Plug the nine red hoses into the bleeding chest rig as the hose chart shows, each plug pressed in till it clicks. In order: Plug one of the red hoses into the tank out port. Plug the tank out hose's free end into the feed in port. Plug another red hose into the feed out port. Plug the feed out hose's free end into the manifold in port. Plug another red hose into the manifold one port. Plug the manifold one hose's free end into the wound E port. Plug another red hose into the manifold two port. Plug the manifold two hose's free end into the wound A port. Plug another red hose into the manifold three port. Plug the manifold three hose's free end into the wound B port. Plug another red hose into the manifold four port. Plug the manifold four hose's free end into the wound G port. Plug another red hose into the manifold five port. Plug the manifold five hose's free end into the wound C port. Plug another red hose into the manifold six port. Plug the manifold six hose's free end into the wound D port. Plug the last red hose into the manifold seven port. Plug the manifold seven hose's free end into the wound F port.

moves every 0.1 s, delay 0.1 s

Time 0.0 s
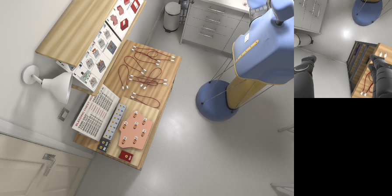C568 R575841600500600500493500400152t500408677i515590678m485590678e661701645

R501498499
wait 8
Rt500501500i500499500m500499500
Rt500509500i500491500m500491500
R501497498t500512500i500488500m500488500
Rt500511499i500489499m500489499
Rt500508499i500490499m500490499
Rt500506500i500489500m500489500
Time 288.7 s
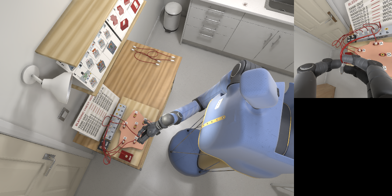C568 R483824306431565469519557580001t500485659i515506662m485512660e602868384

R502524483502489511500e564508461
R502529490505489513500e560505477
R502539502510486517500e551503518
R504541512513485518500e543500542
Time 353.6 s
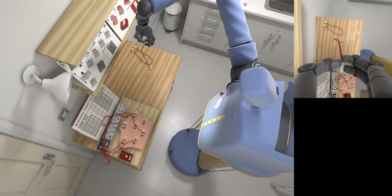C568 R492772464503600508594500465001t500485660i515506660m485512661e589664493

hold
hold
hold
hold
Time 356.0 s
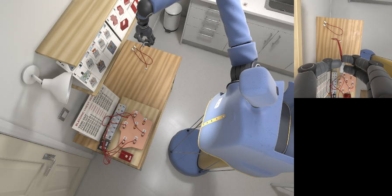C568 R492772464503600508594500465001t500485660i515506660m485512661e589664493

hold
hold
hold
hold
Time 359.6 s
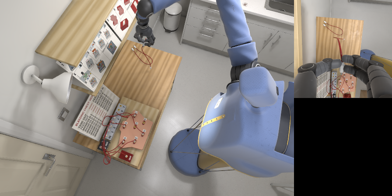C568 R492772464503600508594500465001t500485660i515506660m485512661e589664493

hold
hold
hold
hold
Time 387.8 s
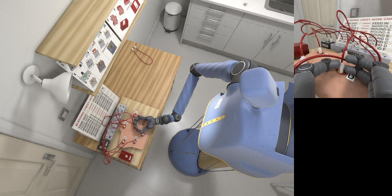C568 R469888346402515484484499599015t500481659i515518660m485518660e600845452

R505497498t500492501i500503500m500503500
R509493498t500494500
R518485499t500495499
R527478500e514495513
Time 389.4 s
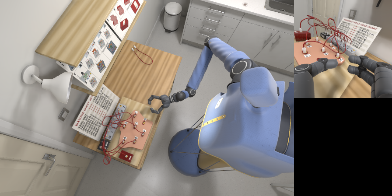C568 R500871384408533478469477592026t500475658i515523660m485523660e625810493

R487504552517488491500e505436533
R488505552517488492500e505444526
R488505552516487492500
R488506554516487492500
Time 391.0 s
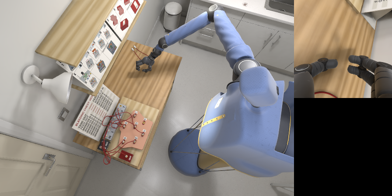C568 R479886480447582481416446504026t500475658i515523660m485523660e617757515

R487504551515488491500e460492495
R485503549515487489500e454491492
R484501548514486488500e449491489
R483501548514486488500e444490486
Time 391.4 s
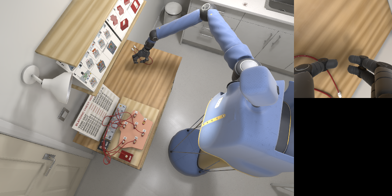C568 R473889503461592490411460477026t500475658i515523660m485523660e603753513

R482501550512488488500
R482502551510490488500
R483504553507492490500
R483506551505494493500
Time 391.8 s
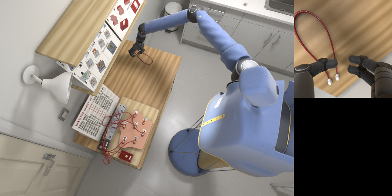C568 R466890526478598498412480456026t500475658i515523660m485523660e580750506

R487510542504497496500
R490511529503498498500
R495511514
R498508503
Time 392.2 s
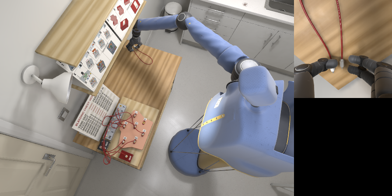C568 R460895543484599500414486451026t500475658i515523660m485523660e562756496

R500503498
hold
hold
hold
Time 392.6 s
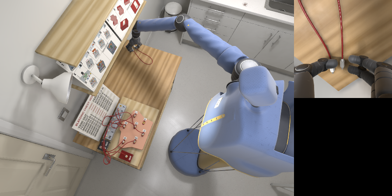C568 R460897543484599501414486451026t500475658i515523660m485523660e559758494

hold
R500500499500503500500
R499501499499505500500
R499501499499505500500
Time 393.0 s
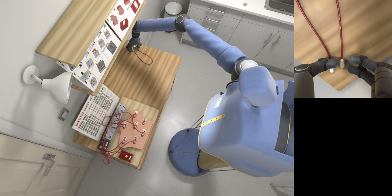C568 R459898543484599501413486454026t500475658i515523660m485523660e559759494

R500501500499505499500
R500501500499506499500
R499501499499505499500
R500502498500503500500
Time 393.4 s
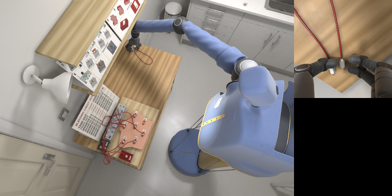C568 R459899544485599500409486460026t500475658i515523660m485523660e556761491

R501503498
R503503499
R502503498500500500500e488510490
R501503498
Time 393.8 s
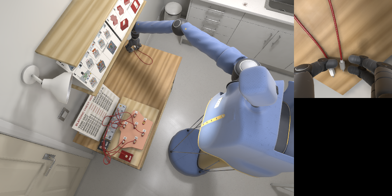C568 R458901544485599500408486463026t500475658i515523660m485523660e555763490

R501503498
R502503498
R502504498
R502504498
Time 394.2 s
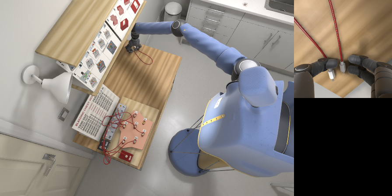C568 R458903544485599500408486463026t500475658i515523660m485523660e554765488

R501497498t500500501
hold
hold
hold
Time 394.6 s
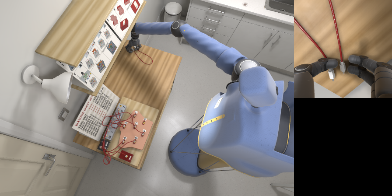C568 R458903544485599500408487463025t500475659i515523660m485523660e553765488

hold
hold
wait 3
R502499497t500505500i500495500m500495500
R502499496
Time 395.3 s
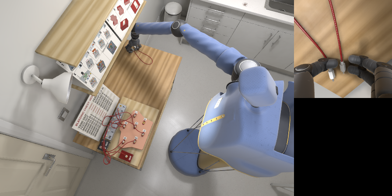C568 R458903544485599500408486463025t500475659i515523660m485523660e553765488

R502499496i500495500m500495500
Rt500503500i500495500m500495500
Rt500503500i500495500m500495500
Rt500503500i500495500m500495500
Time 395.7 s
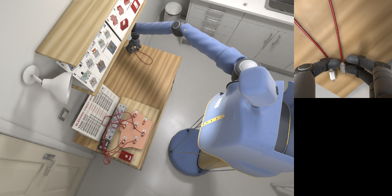C568 R459903544485599500408487463015t500480659i515517660m485518660e554765489

R501500498t500504500i500495500m500495500
Rt500504500i500495500m500495500
Rt500504500i500495500m500495500
Rt500499500i500495500m500501500
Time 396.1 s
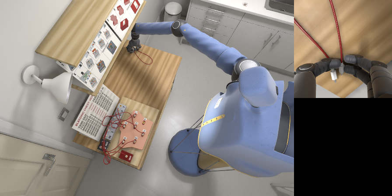C568 R459904544485599500408487463006t500483659i515511660m485512660e554765488

Ri500495500
Ri500495500
R501496498t500503499i500499499m500498499
R502493498t500504499i500499499m500496499
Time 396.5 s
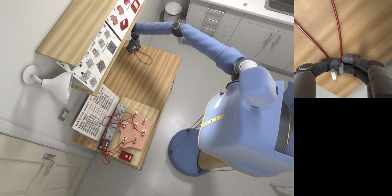C568 R459904543485599500408487463004t500483658i515506660m485513660e554765488

R502491498t500504499
R502490498t500504498i500498498m500496498
R501490498t500505498i500497498m500495498
R502490499
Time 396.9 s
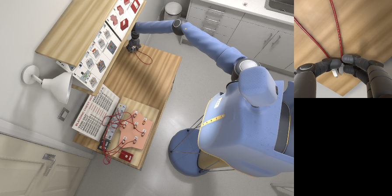C568 R459901543485599500408486463002t500485658i515506660m485511660e555763490

R502492498t500506497i500496498
Rm500494498
Rt500507496i500495497m500493497
hold
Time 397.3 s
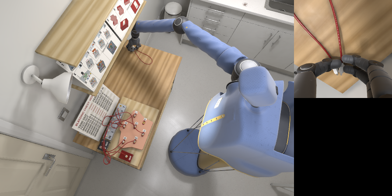C568 R459899543485599500408486463001t500485659i515506660m485511660e556761491

hold
Rt500508496i500494497m500492496
hold
R502497498t500509495i500494496m500491496
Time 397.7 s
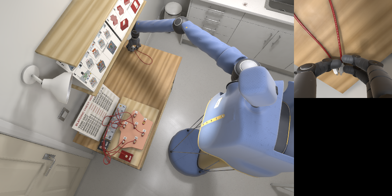C568 R459899543485599500408486463001t500485659i515505660m485511661e556761491

Rt500510494i500493495m500491495
hold
hold
R503496497t500512493i500492495m500489494
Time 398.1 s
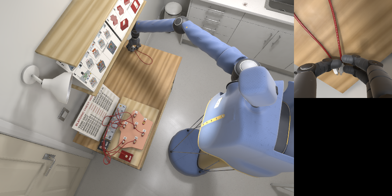C568 R459899543485599500408486463000t500485659i515505660m485511661e557761492

R505494495501500502500
R507490493501500503500
R511486491501500504500t500513492i500491494m500488494
R512482488501500505500
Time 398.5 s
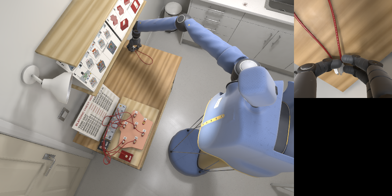C568 R460897542483599501409485463000t500485659i515505660m485511661e562758496

R514480485501500506500
R515476481501499506500
R517474479500499506500
R518472476498499506500e538487516
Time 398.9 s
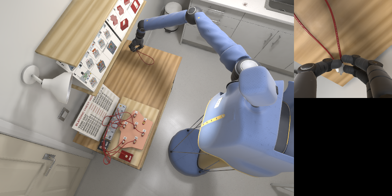C568 R466889536475597504410478462000t500486659i515505660m485511661e580751506

R519470473497498506500e538485514
R520467469496497505500
R521465466495496504500
R522465463493495503500
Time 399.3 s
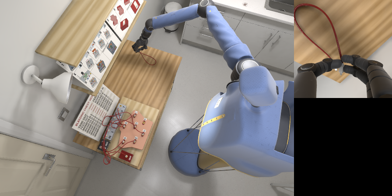C568 R472878526467595501413470461000t500486659i515505660m485511661e600744513

R521464460491495502500
R520462458490495501500
R521462456490494500500e523488504
R520462455489494499500e521488502
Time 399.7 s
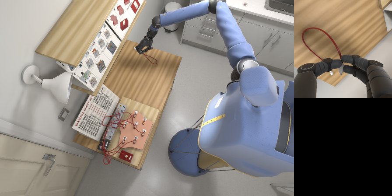C568 R483860508463592489418462458000t500486659i515504660m485511661e616739517

R519461454487494499500e518490502
R517460454487494499500
R517461453487494498500
R515462454487495498500
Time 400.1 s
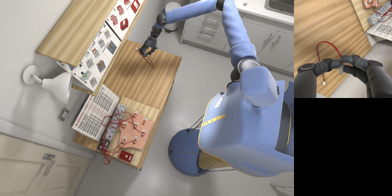C568 R491844488465589471421455458000t500486659i515504660m485511661e626733518

R513462455487495498500
R511463457488496498500
R509465459488498498500
R506466461489499498500e503494500
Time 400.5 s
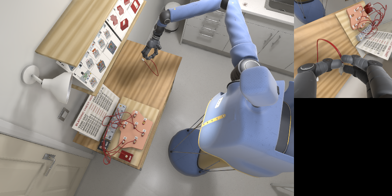C568 R498828468469584455422450461000t500486659i515504660m485511661e631732518

R504468462490499497500
R502470464490500497500
R501472466490501496500
R499474468491502496500
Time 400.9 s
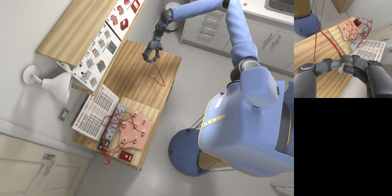C568 R500816454471578445421448468000t500486659i515504660m485511661e632730518

R497477469492502496500
R496480471493502496500
R495483472493502495500
R494486474493502495500e488498501
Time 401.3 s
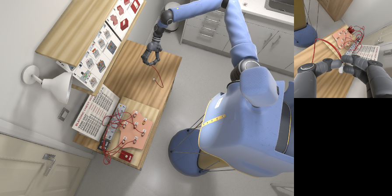C568 R499804439474572436417450477000t500486659i515504660m485511661e629729518

R493490476494502495500
R492493477494503494500
R491497478494503494500
R489501480495503494500
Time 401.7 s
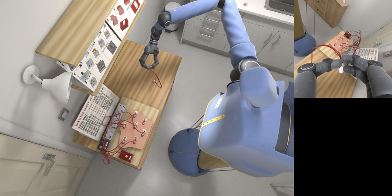C568 R495800428478568430412456485000t500486659i515504660m485511661e622729518

R488505481495503494500
R487509481494504494500
R486511482494505494500
R485515483494505495500
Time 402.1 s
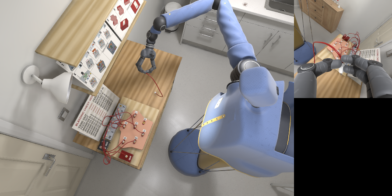C568 R490803420480564426407463493000t500486659i515504660m485511661e613732517

R483518484494505495500e483514496
R481523485493506495500e483517496
R480526485493508496500e484521497
R478530485492509496500e488527495
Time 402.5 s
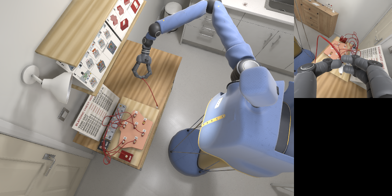C568 R482811414480559421404472503000t500486659i515504660m485511661e605738515

R477531486492509497500e488529494
R476534487491509497500e488532493
R475535487491510498500e489535492
R474536486491510498500e489538490
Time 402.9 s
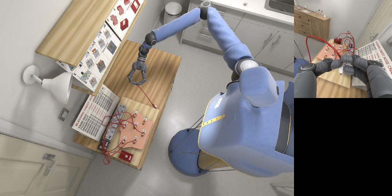C568 R471825408474550417404479518000t500486659i515504660m485511661e597750512

R474535486490510498500e490537489
R474534486490510499500
R473532487490510499500
R474531487490509499500
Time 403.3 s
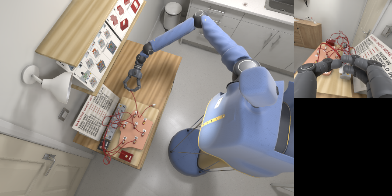C568 R461839403466540415406486531000t500486659i515503659m485511661e591766507

R475529486490508499500
R476527486491507500500
R477526487492507500500e487534481
R479525487493506500500
